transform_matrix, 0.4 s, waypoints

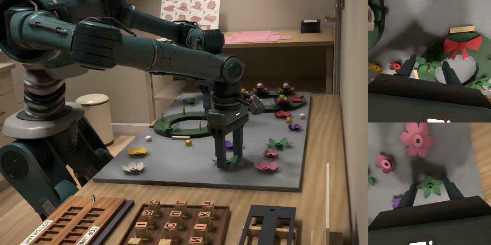R 512 -215 29, 0 0 -100, -33 -94 0, 67. L 410 138 41, 0 0 -100, -33 -94 1, 66. Base. Camera 701 -1291 453, -25 92 -29, 97 24 -7
right matrix: 0.943 -0.332 0.000 0.512 -0.332 -0.943 0.000 -0.215 0.000 0.000 -1.000 0.029; gripper: 0.067
left matrix: 0.943 -0.333 -0.004 0.410 -0.333 -0.943 -0.004 0.138 -0.002 0.005 -1.000 0.041; gripper: 0.066
base: 0.000 0.000 0.000

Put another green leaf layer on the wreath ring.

right matrix: 0.943 -0.332 0.002 0.512 -0.332 -0.943 0.001 -0.215 0.002 -0.001 -1.000 0.029; gripper: 0.066
left matrix: 0.943 -0.333 -0.003 0.410 -0.333 -0.943 -0.004 0.138 -0.002 0.005 -1.000 0.040; gripper: 0.075
